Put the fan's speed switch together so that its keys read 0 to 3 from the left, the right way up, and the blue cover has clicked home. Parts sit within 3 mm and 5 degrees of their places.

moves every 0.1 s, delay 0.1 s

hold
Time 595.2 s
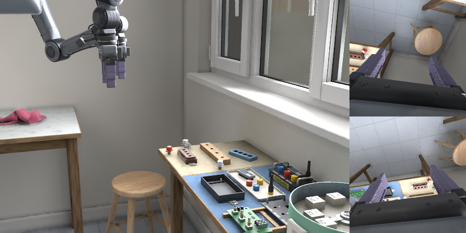C515 R444558576500600500470500595094e404463521 L440565668500600500470500595094e364539707

hold
Le505499507
Le508498511
Le507498509
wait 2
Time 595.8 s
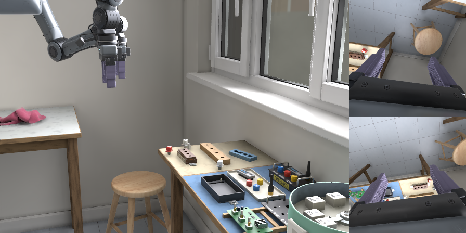C515 R444558576500600500470500595094e404463521 L440565668500600500470500595094e367539710

hold
B501498500
B505494500
B509490500
B514484500
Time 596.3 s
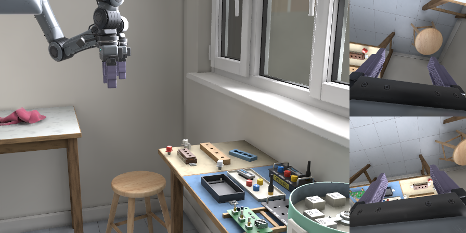C515 R445558575500600500470500595094e406463520 L441565667500600500470500595094e368539710

B518479500
B521475500
B525470501
B529466501
B532462500
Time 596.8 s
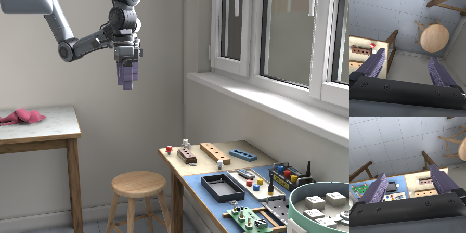C515 R460558566500600500470500595094e419463511 L456565657500600500470500595094e381539701

B535459500
B537456501
B539453501
B542451500
B544449500
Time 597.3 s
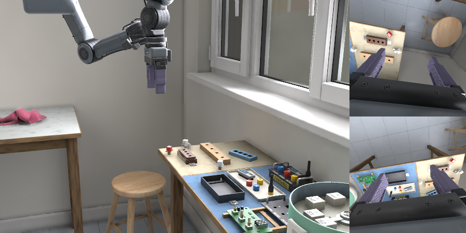C515 R487558549500600500470500595094e445463495 L483565640500600500470500595094e407539685

B545447501
B545446501
B545446500
B546446500
B545447501
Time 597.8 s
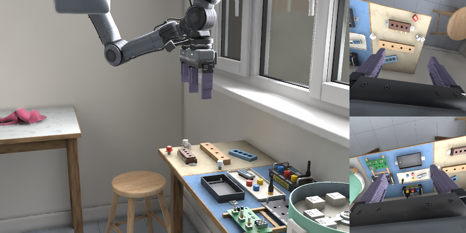C515 R521558528500600500470500595094e478463474 L516565619500600500470500595094e440539664

B544448501
B543448500
B542450500
B540453501
B538456501
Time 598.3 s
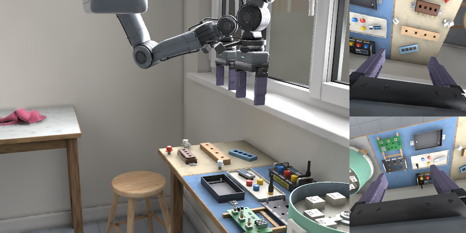C515 R553558508500600500470500595094e511463454 L548565599500600500470500595094e472539644

B535459500
B532463500
B528466500
B525470500
B521475500
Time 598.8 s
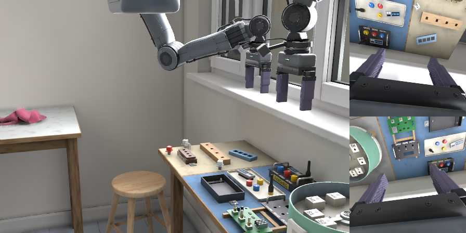C515 R576558493500600500470500595094e536463439 L572565585500600500470500595094e497539628

B517480501
B514484501
B510489500
B505494500
hold
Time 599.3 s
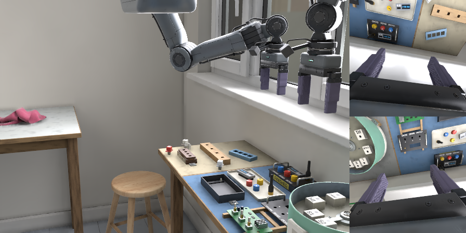C515 R587558487500600500469500595094e548463431 L582565578500600500469500595094e508539621

hold
hold
hold
L496503504500502500460
L489508510500504500460
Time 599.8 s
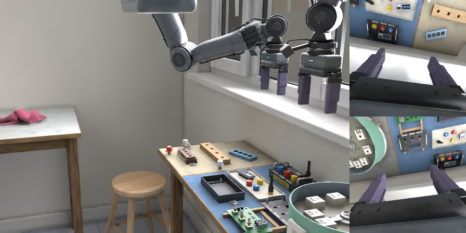C515 R587558487500600500469500595094e548463431 L582565579500600500470500595094e509539621

L476517520500508500460
L465525530500512500460
L458530537500514500460
L456531539500515500468e435509512
L455532539500516500500e430504502
